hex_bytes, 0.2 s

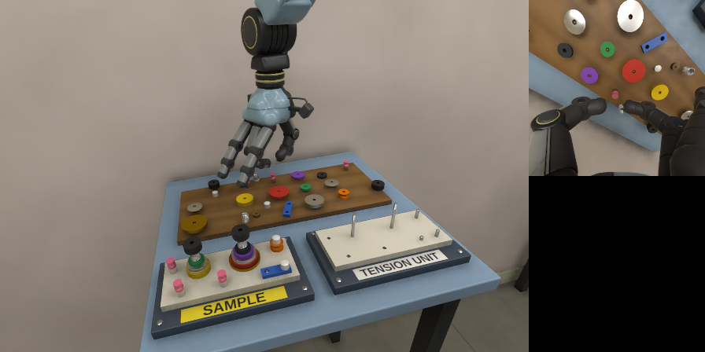R -5 313 604, -4 100 -3, -68 -5 -73, 26, tips 0 -28 158, 30 124 157, 0 21 160, -30 124 157. Base. Camera 382, -4 50 87, 100 8 0

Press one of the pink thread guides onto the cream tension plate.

800800800800800800DCE80081F7FB800800800800800800800800800800800800
